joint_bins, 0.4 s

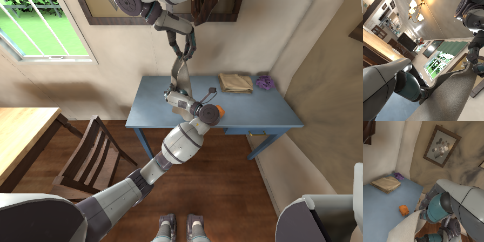R joints 132 6 -121 90 103 -108 159, 650 -8 1306, 15 -16 -97, 2 -99 17, 0, tips 18 46 154, 29 65 155, 6 67 155. L joints 28 1 -47 110 -78 -106 132, 618 46 1156, 95 26 -18, 23 -96 -18, 0, tips 23 -45 155, 32 -64 155, 6 -60 154. Torso joints 570. Base. Head 0 52. Camera 98 0 1543, 62 0 -79, 0 -100 0

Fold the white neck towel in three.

133 141 131 154 110 142 113 0 128 128 128 128 128 128 128 128 128 125 144 130 155 153 144 91 0 128 128 128 128 128 128 128 128 128 128 128 128 128 128 128
